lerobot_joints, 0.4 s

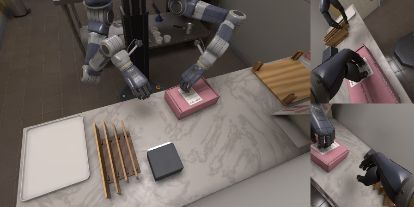R joints 37 44 -46 118 41 -93 22, 478 -110 974, 10 22 -97, 93 32 17, 23, tips 15 28 124, 21 66 125, 4 66 125, -13 67 122, -27 68 109. L joints 45 84 -83 92 102 -74 -39, 467 121 922, -1 14 -99, -11 98 14, 21, tips 15 -29 124, 21 -66 126, 4 -66 126, -13 -65 122, -28 -67 109. Torso joints 519. Base. Camera 922 -232 1567, -52 20 -83, 33 94 3
{"right_j1.pos": 36.9, "right_j2.pos": 44.5, "right_j3.pos": -45.7, "right_j4.pos": 118.3, "right_j5.pos": 41.4, "right_j6.pos": -93.1, "right_j7.pos": 22.3, "right_grip.pos": 24, "right_thumb_x.pos": 14.8, "right_thumb_y.pos": 27.9, "right_thumb_z.pos": 124.4, "right_index_x.pos": 20.9, "right_index_y.pos": 65.7, "right_index_z.pos": 125.3, "right_middle_x.pos": 4.4, "right_middle_y.pos": 65.7, "right_middle_z.pos": 124.9, "right_ring_x.pos": -12.5, "right_ring_y.pos": 66.5, "right_ring_z.pos": 121.8, "right_little_x.pos": -27.1, "right_little_y.pos": 68.2, "right_little_z.pos": 109.1, "left_j1.pos": 44.7, "left_j2.pos": 83.9, "left_j3.pos": -83.0, "left_j4.pos": 91.5, "left_j5.pos": 101.9, "left_j6.pos": -74.0, "left_j7.pos": -39.3, "left_grip.pos": 22, "left_thumb_x.pos": 15.3, "left_thumb_y.pos": -29.3, "left_thumb_z.pos": 123.9, "left_index_x.pos": 21.0, "left_index_y.pos": -65.7, "left_index_z.pos": 125.9, "left_middle_x.pos": 4.1, "left_middle_y.pos": -65.5, "left_middle_z.pos": 125.8, "left_ring_x.pos": -12.8, "left_ring_y.pos": -64.9, "left_ring_z.pos": 121.7, "left_little_x.pos": -27.5, "left_little_y.pos": -67.3, "left_little_z.pos": 109.4, "t1.pos": 519.2, "forward.pos": 0.0, "left.pos": 0.0, "turn_left.pos": 0.0}

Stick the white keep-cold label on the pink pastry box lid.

{"right_j1.pos": 36.9, "right_j2.pos": 44.3, "right_j3.pos": -45.8, "right_j4.pos": 118.2, "right_j5.pos": 41.3, "right_j6.pos": -93.0, "right_j7.pos": 22.3, "right_grip.pos": 24, "right_thumb_x.pos": 14.6, "right_thumb_y.pos": 28.0, "right_thumb_z.pos": 124.3, "right_index_x.pos": 20.9, "right_index_y.pos": 65.7, "right_index_z.pos": 125.3, "right_middle_x.pos": 4.4, "right_middle_y.pos": 65.1, "right_middle_z.pos": 125.7, "right_ring_x.pos": -12.5, "right_ring_y.pos": 66.6, "right_ring_z.pos": 121.7, "right_little_x.pos": -27.1, "right_little_y.pos": 68.3, "right_little_z.pos": 109.1, "left_j1.pos": 46.1, "left_j2.pos": 82.1, "left_j3.pos": -84.7, "left_j4.pos": 95.6, "left_j5.pos": 99.1, "left_j6.pos": -71.9, "left_j7.pos": -35.8, "left_grip.pos": 22, "left_thumb_x.pos": 15.4, "left_thumb_y.pos": -29.2, "left_thumb_z.pos": 124.0, "left_index_x.pos": 21.1, "left_index_y.pos": -65.6, "left_index_z.pos": 125.8, "left_middle_x.pos": 4.1, "left_middle_y.pos": -65.1, "left_middle_z.pos": 125.6, "left_ring_x.pos": -12.8, "left_ring_y.pos": -64.9, "left_ring_z.pos": 121.7, "left_little_x.pos": -27.6, "left_little_y.pos": -68.0, "left_little_z.pos": 109.3, "t1.pos": 519.3, "forward.pos": -0.1, "left.pos": 0.0, "turn_left.pos": 0.0}
